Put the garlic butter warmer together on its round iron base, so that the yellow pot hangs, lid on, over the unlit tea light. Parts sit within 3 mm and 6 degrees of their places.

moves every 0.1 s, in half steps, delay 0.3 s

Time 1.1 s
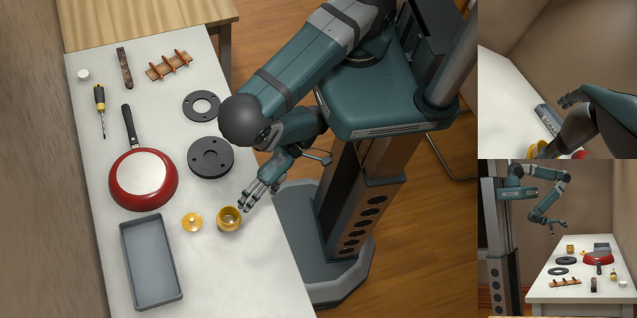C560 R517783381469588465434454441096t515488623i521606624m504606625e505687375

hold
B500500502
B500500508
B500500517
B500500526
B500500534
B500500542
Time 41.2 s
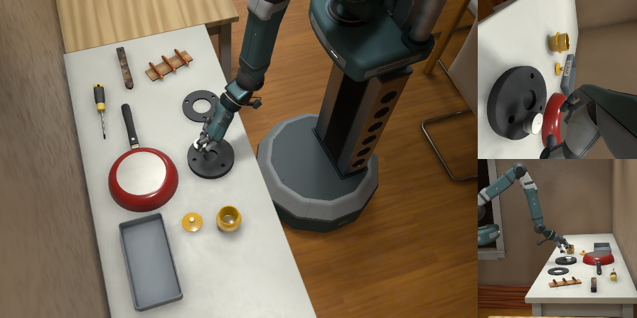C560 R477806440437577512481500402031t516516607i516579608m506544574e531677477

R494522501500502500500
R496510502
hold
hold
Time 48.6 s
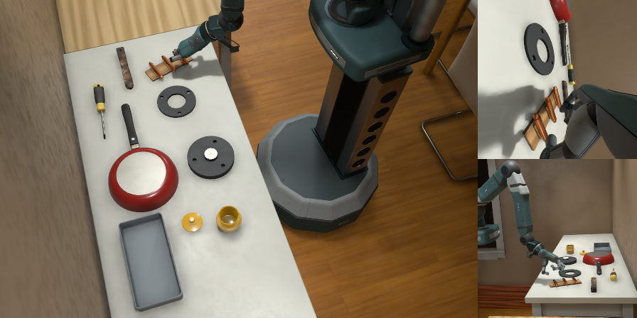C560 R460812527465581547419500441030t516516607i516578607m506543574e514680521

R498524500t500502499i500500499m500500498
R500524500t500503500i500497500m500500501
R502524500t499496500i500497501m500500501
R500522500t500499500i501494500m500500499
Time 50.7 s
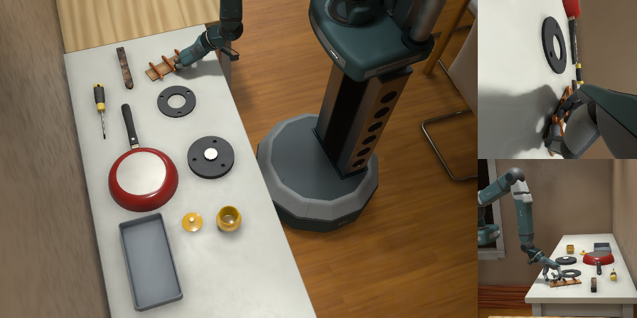C560 R460822527465581547419500441003t518533606i519558607m506543574e509689522

R505458484494502501500t501507497i500491496m500500497
R517454451480508502500m500500497
R528460416463514505500i501491495m500500497
R534468395453516504500t501510495i502489494m500500497
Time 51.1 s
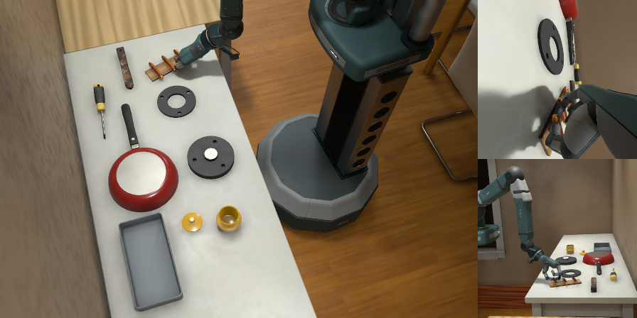C560 R460819526465581547419499441002t517534606i520558608m506543570e509687521

R539472385448516501500t501512494i502487493m500500497
R539472381446514499500t501513492i502486491m500500497
R540474379446514497500t502515491i502484489m500501498
R540476379444512495500t502517490i501483488m500501498
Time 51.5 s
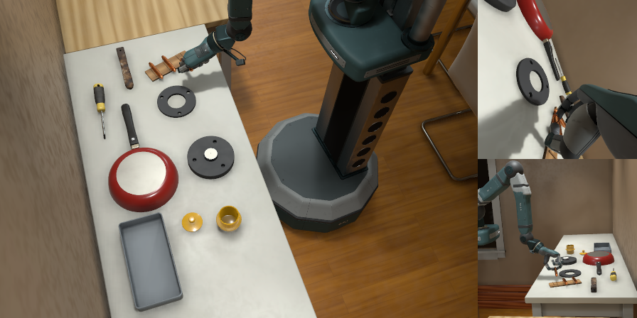C560 R466811508467591526414483452002t518534606i520558608m506543566e515680514

R540476379444512493500t502518489i503482487
R540476379445510489500m500501499
R540476379445510485500
R540478379445510483500
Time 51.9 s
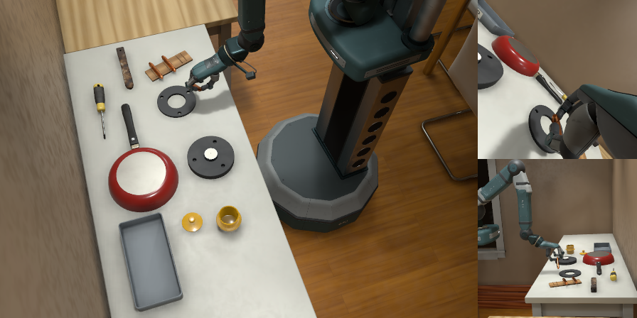C560 R474806482470595492409469470002t519534607i519557608m506544563e519676501

R540478379446508481500
R540480377446508477500
R540480379446508473500
R537486387452506473500
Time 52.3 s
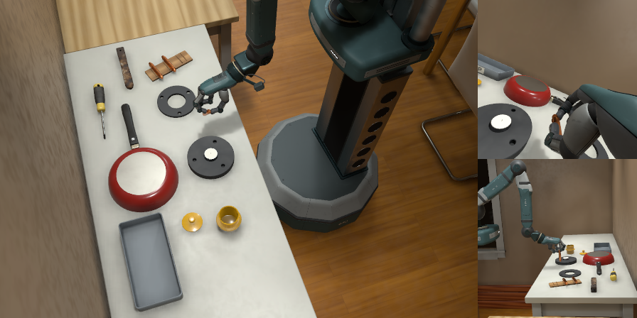C560 R482801456479588457405472489003t519533607i518557608m506545563e525676489

R534498401458506474500
R522522436471504483500
R511538471487502493500
R503530492
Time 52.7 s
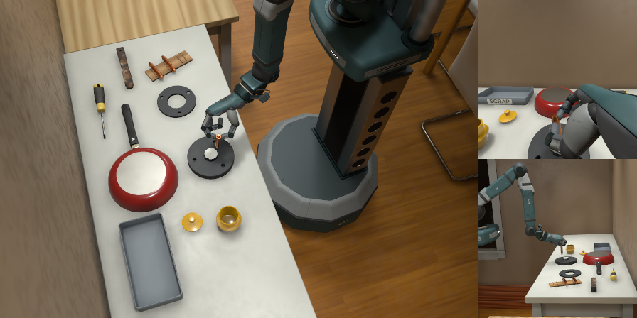C560 R490797431491570429401489502003t519533607i518557608m506545563e531677478

R502510498
hold
hold
R498506500498500504500
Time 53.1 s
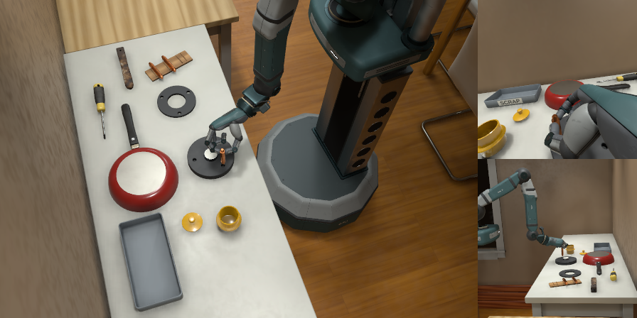C560 R493802424494563423400495504003t519533607i518557608m506545563e530685471

R500510500497498506500
R500512500497498506500
R500512500
R500510500
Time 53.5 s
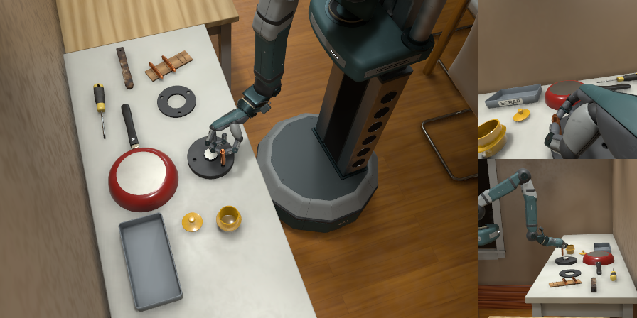C560 R493803424493563422400493504003t519533607i518557608m506545563e529686470

R500510500
R500510500
R500510502
R500506502
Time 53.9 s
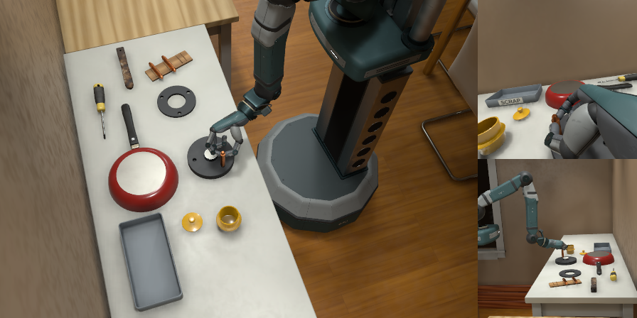C560 R493805424492562422400491503003t519533607i518557608m506545563e528689469

hold
R500502500500500500500
hold
Rt500514492i503486491
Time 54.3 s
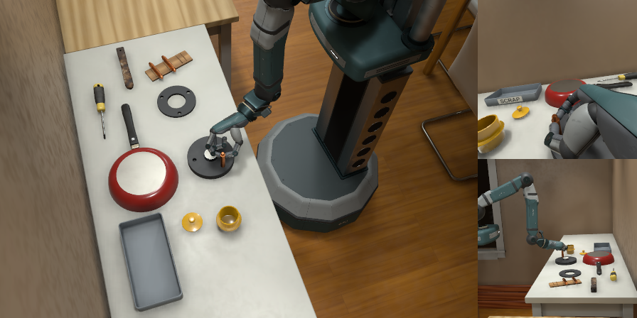C560 R493807424492562422400491503003t519533607i518557608m506545563e527691468

Rt500505498i501495498
Rt500499500i500501500
Rt500496500i499503500
Rt500494500i499505500
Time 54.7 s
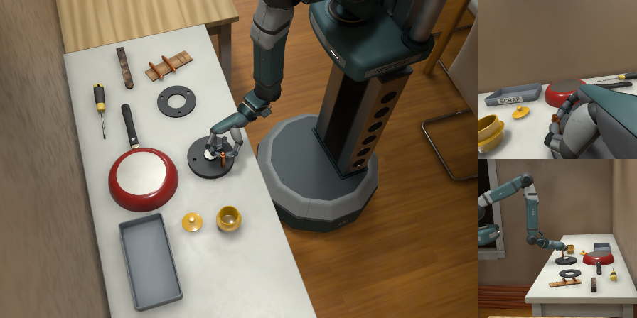C560 R493807424492562422400491503003t519533607i518557608m506545563e527691468

Rt499493500i499509499m500499505
Rt498497500i499507499m500498507
Rt499500500i500504500m500499508
R500496504t499502500m500500506
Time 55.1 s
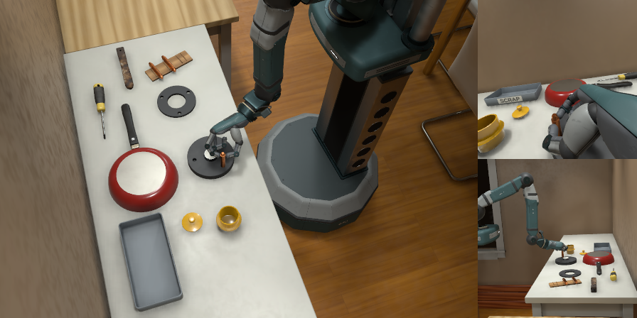C560 R493807424492562422400491503009t519529607i518561608m506545563e527691468

R502484516500502500500i500499500m500500505
R501470534502504502500
R489468555515502509500
R471474572529500517500
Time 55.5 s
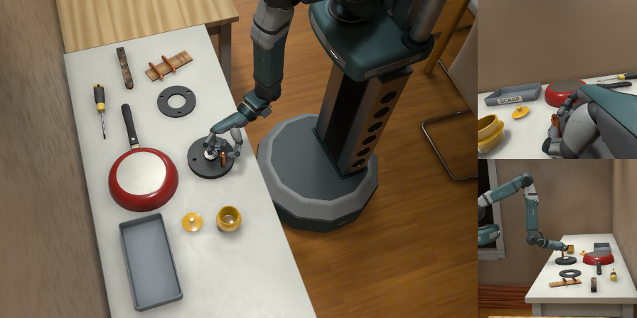C560 R493806425492562422400491504013t518528607i518566608m506544571e527691468

R460486587540498520500
R453498596548496523500
R450504602552494521500
R448508604554492519500
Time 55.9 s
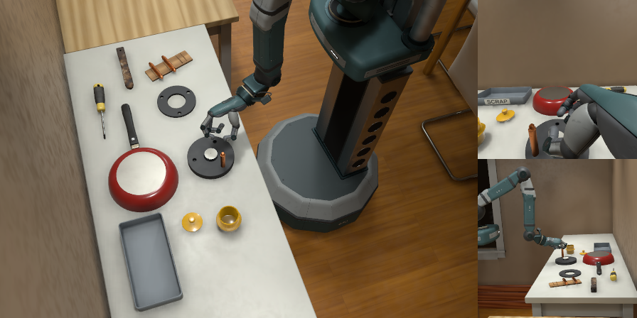C560 R489801437485571431402482503011t517528607i517566608m506543574e527684475

R448508604555492517500
R448508606553490515500
R448508606555490511500
R446510607556488507500
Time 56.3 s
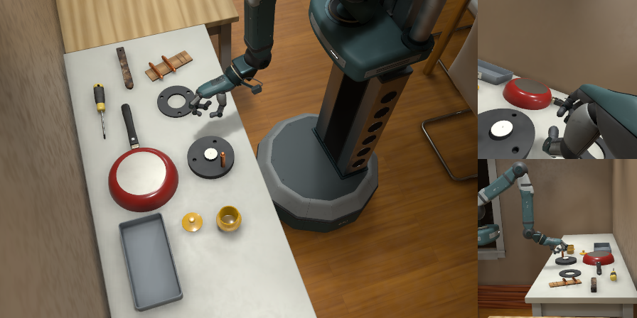C560 R478803460476589461406469489011t517528607i517566608m506543574e523678488

R446510607556486505500
R447510610554484505500
R445510609554484503500
R446512607552482499500
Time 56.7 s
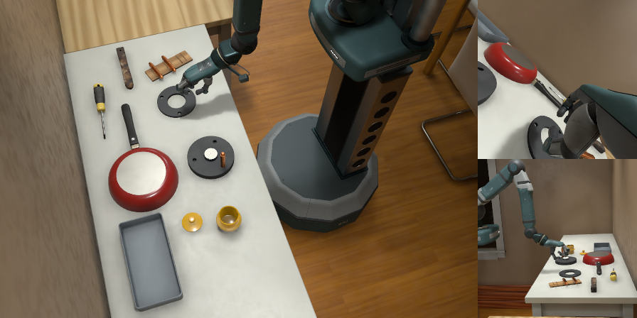C560 R467805482471595496410471469011t517528607i517566608m506543574e520676500

R450514602549482497500
R457516592545482496500
R467522569532486497500
R480526546520490498500
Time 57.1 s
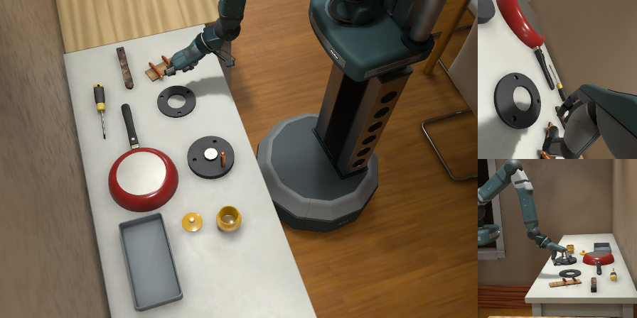C560 R456807506468591528415486449011t517528607i517566608m506543574e517676511

R490518523510496499500
hold
R500500502
hold
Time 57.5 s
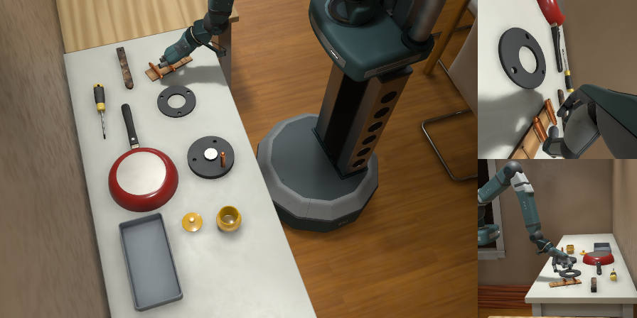C560 R450812519467584543420500439011t517528607i517566608m506543574e514680517

R500502500
R500516500t500502499i500497499m500500499
R500530500t500500499i500499500m500500501
R500538500t500502499i500498499m500501500
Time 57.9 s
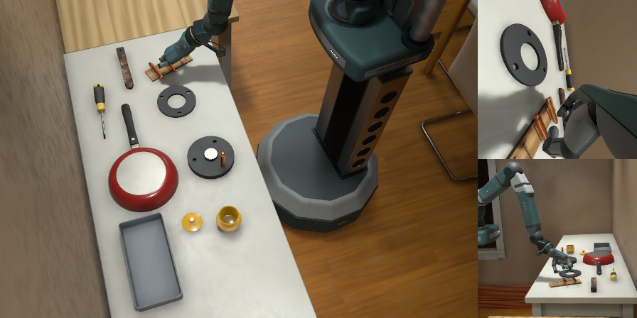C560 R450812519467584543420500439011t517528607i517566608m506543574e513681518

R500538498t500500501i500501500m500500501
R498528498t500500501
R500520498
hold
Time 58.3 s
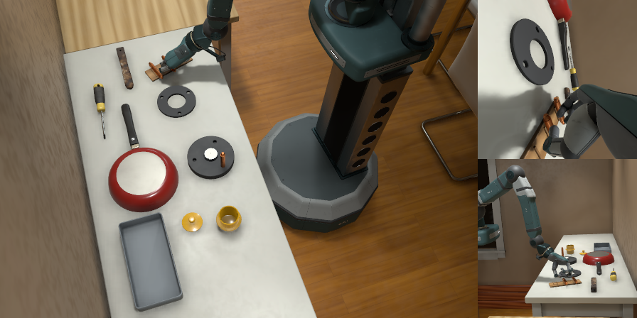C560 R450818519467584543420500439010t517529606i518564607m506543574e510686518

R500502500
hold
hold
Rt500505500i500496501
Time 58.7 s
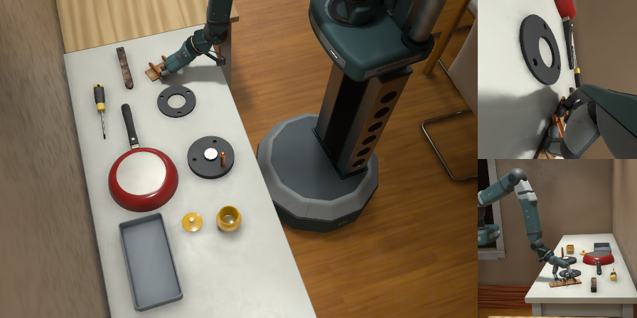C560 R449822519467584543420500439010t517529607i518565607m506543574e508690517

hold
Rt500501499i500495500
Rt500498499i501495500
Ri501494499
Ri501495500
Rt500502499i500498498
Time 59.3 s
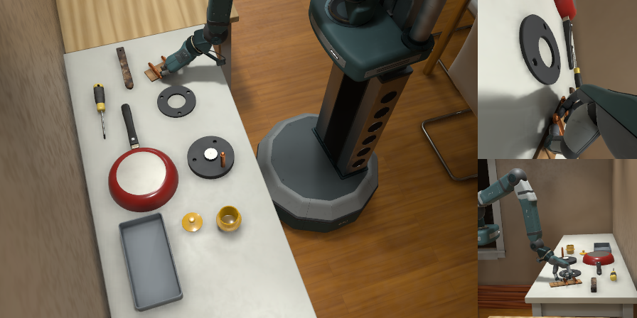C560 R450822519467584543420500439005t517532607i518562608m506543574e508690517

Rt501508497i501494496m500500498
Rt502515493i502489492m500500497
Rt502518491i503485490m500500497
R500488498m500500497
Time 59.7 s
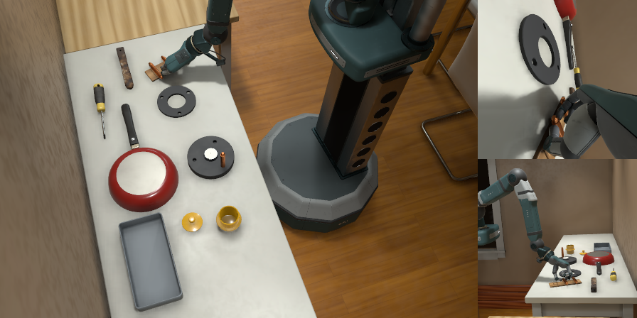C560 R449822519467584543420500439005t517530606i519557608m506543574e508690517

R503466494498502500500t502518490i504482488m500500497
R507454473488506503500m500500497
R516456439472514503500m500500497
R522462414457520504500
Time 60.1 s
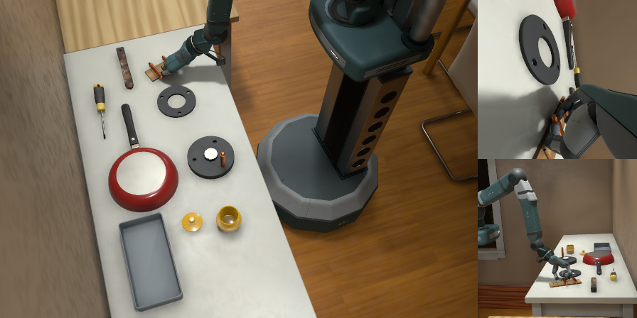C560 R449821519467584543421500439002t518533606i519558608m507543571e508689517

R526468400449522503500m500500497
R526472394446522501500
R526474394446522499500m500500497
R528474394444520499500
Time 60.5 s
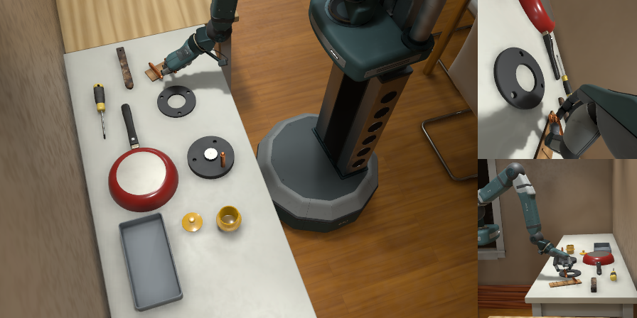C560 R452812508468590530416487448002t519533606i519557608m507543567e513681512

R528476394444520497500
R526476394444518493500m500501499
R526476396445516491500
R526476396443516489500
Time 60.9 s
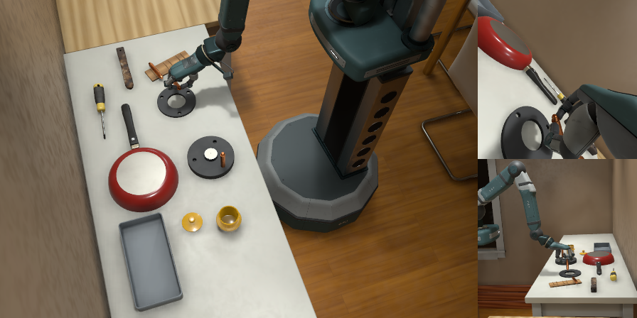C560 R458807485470596497409471471002t519533607i519557608m507543564e517678503

R528478396443514487500
R526478396443512485500
R526480396446512481500
R526484400448510479500
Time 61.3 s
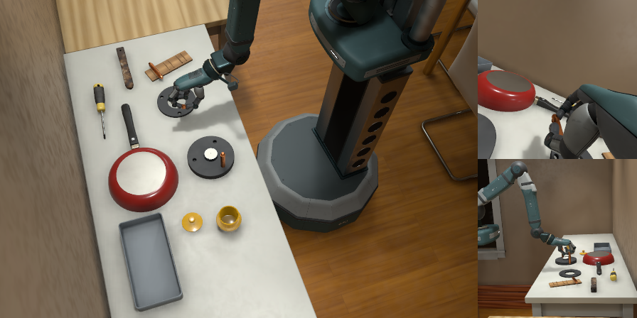C560 R463802462474589463405470495003t519533607i518557608m507544563e521678493

R525494408452510481500
R519512431463506484500
R510532463479504492500
R503534486
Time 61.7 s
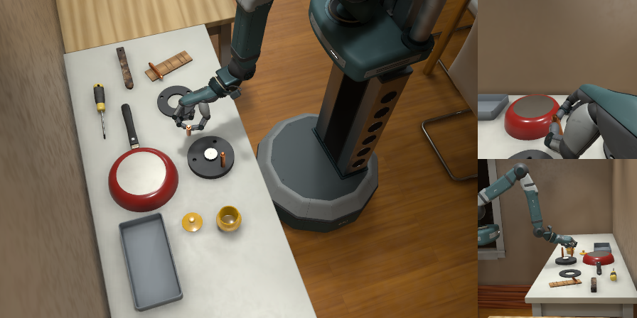C560 R469797439480571433402485513003t519533607i518557608m507544563e524680483

R502518496498500500500
Rt500518489m500501499
hold
hold
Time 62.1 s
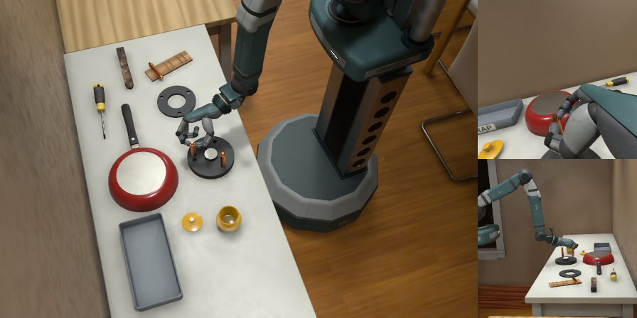C560 R471801429482559422402495518003t519533607i518557608m507544563e523688477

R498504500496500502500
R500508500494502503500
R500512502491502505500
R498510500493502505500
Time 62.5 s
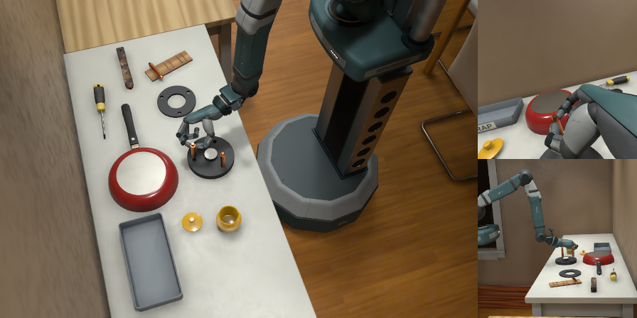C560 R471802429482559421402494518003t518533607i518557608m507545563e523688476

R500512500
R500512500498500500500
R500514502
R500518502
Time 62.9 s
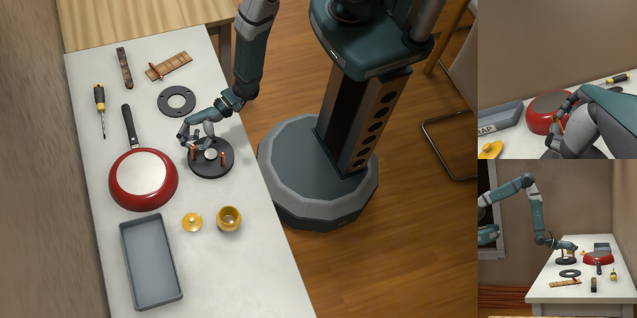C560 R471804429479555419402492520003t518534607i518557608m507545562e521693475

R500518500
hold
hold
hold
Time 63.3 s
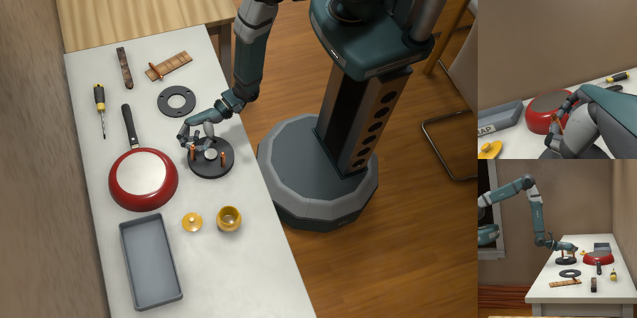C560 R471805429479554418402492520003t519534606i519557608m507545562e520695475

R500494500
R500486500
hold
R500494500
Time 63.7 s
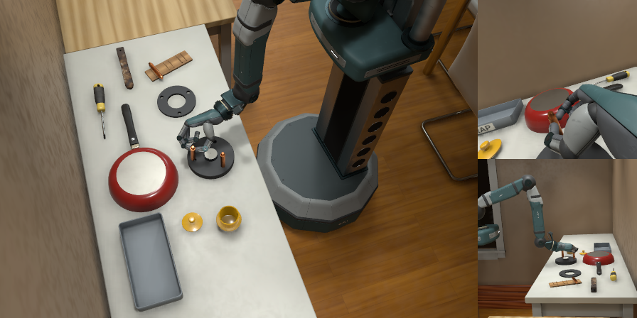C560 R471806429479554418402492520003t519533607i519557608m507545562e520696474

hold
hold
R502500502498502498500
R502502502494504495500t500518487
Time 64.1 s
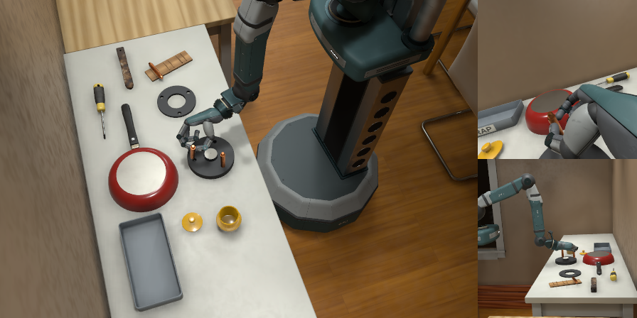C560 R471804429479554418402493520003t518533607i519557608m507545562e520694475

R500504502493504493500
R500504502493504493500
R500502504493504493500
R502502504493504493500
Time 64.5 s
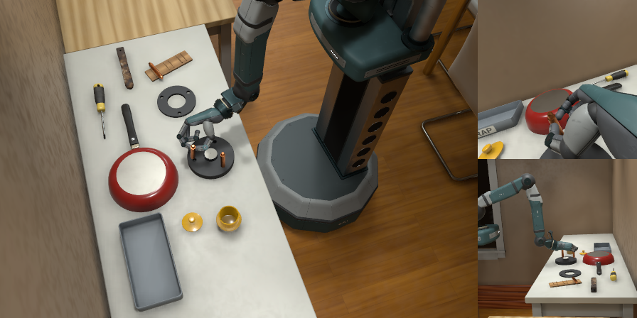C560 R471805429479552417402495522003t518533607i519557608m507545562e520694475

R502504502495504493500
R500504502494504495500
R500508500496502498500
R500512500
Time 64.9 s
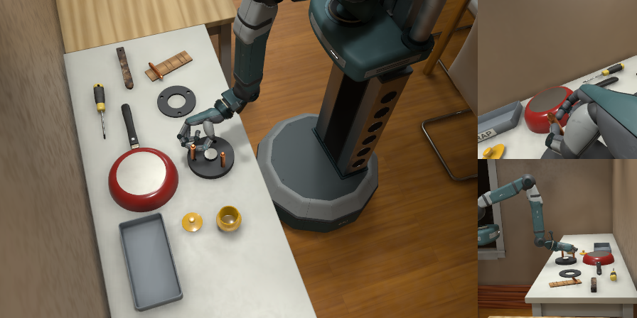C560 R471805429479549415403501525003t517534607i519557608m507545562e520694475

R500514500
R500518500i503482489
R500518500
hold
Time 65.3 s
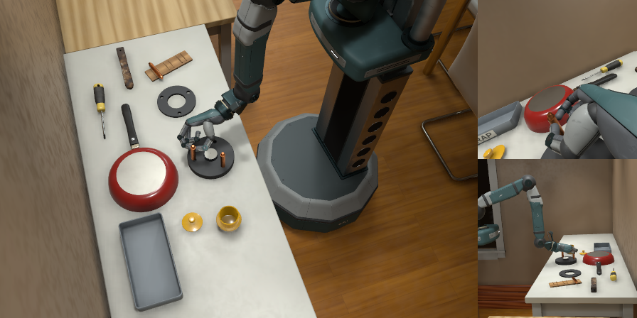C560 R471806429479547414403503526003t518533607i519557608m507545562e519696474

Rt502514493i502488493
hold
Rt500501503i499501503m500498512
Rt500503502
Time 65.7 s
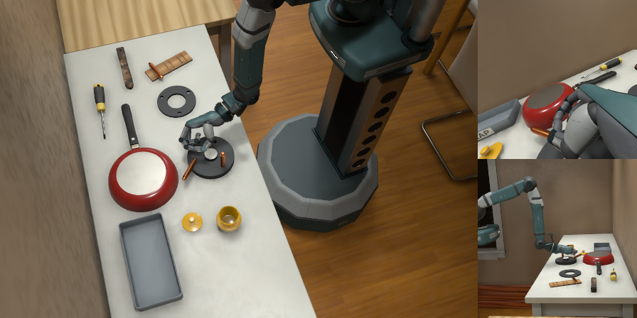C560 R471809429479548415403504526000t517539603i520550604m507545562e519698474

hold
Rt501506497i501494497m500501502
Ri501494497m500500497
Rt501501499i501497499
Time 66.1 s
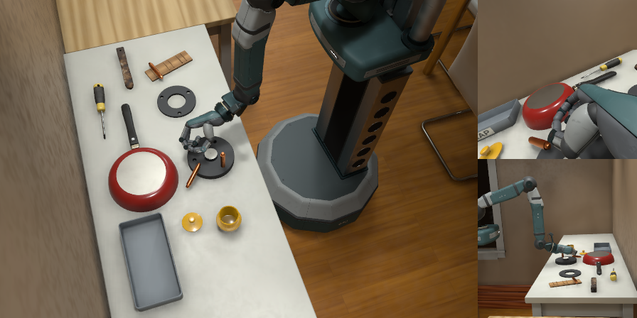C560 R471809430479548415403503526000t517540607i519552608m507543573e519698474

Rt501501499m500500497
Rt501501499i501499499m500500497
R502500498502498500500t501501499i500500499
R506502497506496499500t500496499i499505500m500500501
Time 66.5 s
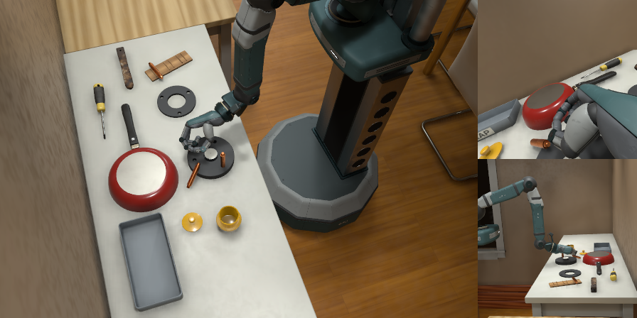C560 R471809430479548415403503526000t517540606i520551608m507543571e519698474

R511506493510494499500t500491501i498512501m499500504
R513506489514492497500t500489501i498514501m499500505
R513506487516490498500t500491502i498511500m500500502
R513506489516490498500t500495500m500500502
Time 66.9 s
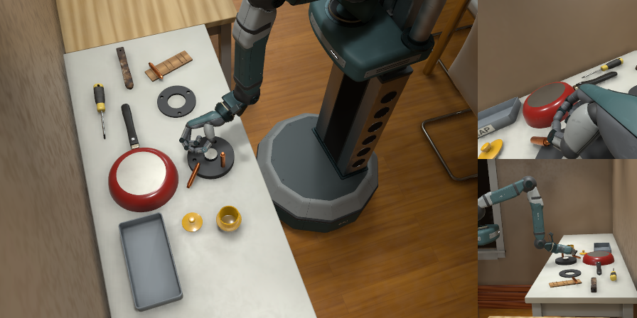C560 R472809429480550416403503524000t517538606i519553607m507543570e519697474

R513510489516490500500t500498499
R511514489512492499500t500500499i500499500
R509514493508494499500i500499500
hold
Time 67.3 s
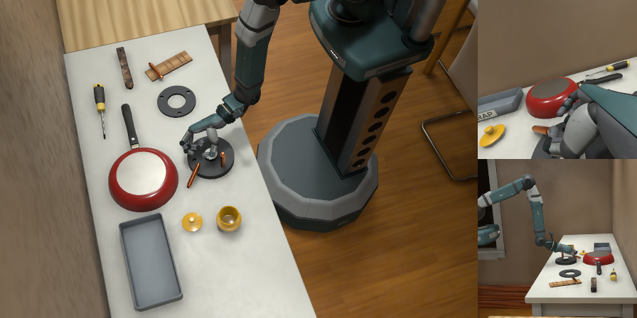C560 R475811427487560421402502518012t517528607i517566608m506543573e521695473

R502502500
hold
hold
hold
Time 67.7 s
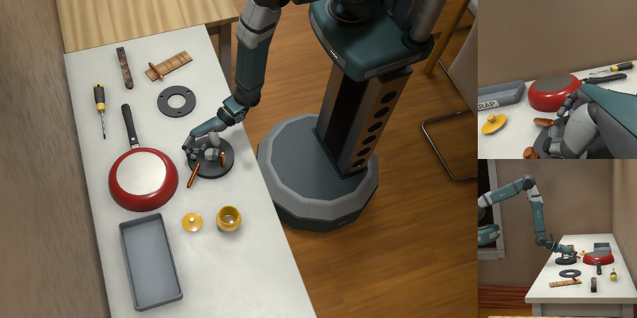C560 R477813426490564424401502515011t517528606i517566608m506543574e522695472

R497508494
R493516487502498500500
R490520483
R490518481500498500500
R492512483
R493508489
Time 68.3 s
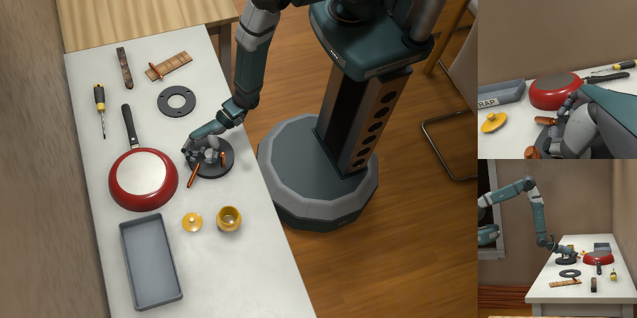C560 R476816424490564424401502514011t517528606i517566608m506543574e521697471

R497504494
hold
hold
hold
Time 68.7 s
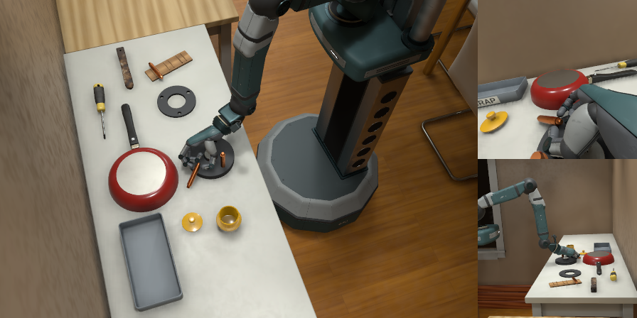C560 R474818421491564424401502513011t517528606i517566608m506543574e521700470

Rt500505500i500495500
hold
Ri500495500
Ri501495500
Ri500499500
Rt500503497i501494496m500500499
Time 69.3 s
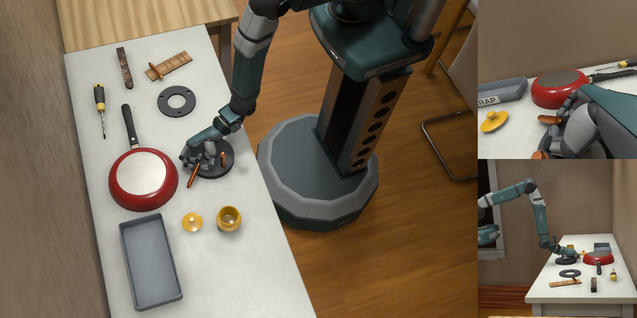C560 R474818421491564424401502513007t517531607i518563608m506543574e521700470

Rt501510493i502488492m500500497
Rt503516490i504483489
Rt502514492i503485491m500500497
Rt502516493i503483491m500500497
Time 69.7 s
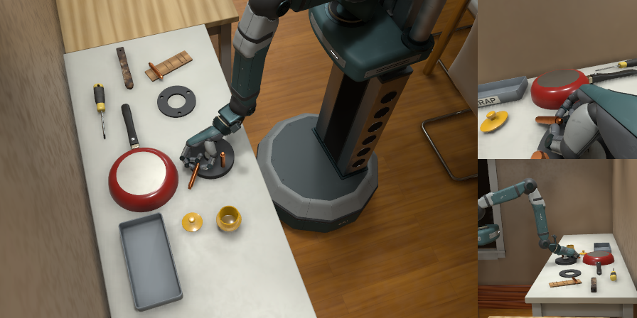C560 R474818421491564424401502513004t517533606i518560608m506543574e521700470

Rm500500497
Rt502516492i503482489m500500497
Rm500500497
hold
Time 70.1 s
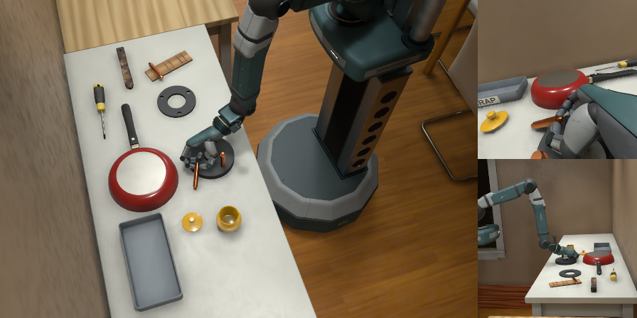C560 R474818421491564424401502513001t518535605i519559607m506543570e521700470

Rm500500497
hold
hold
R498478500502498500500m500501498
